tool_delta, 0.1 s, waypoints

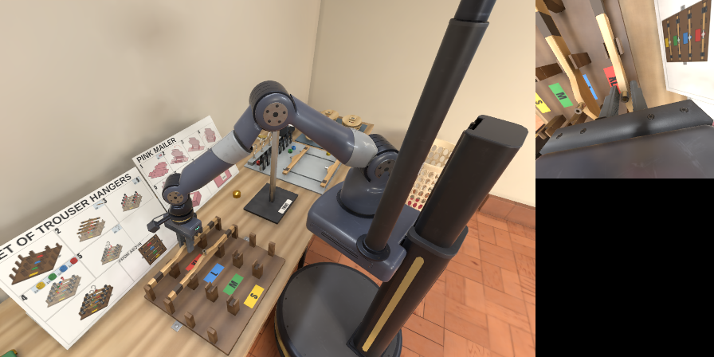R -234 694 546, -2 100 -6, -87 1 49, 22. Base. Camera 776, 2 60 80, 100 -4 0

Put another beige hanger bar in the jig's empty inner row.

R500500493500500500500 B500500500
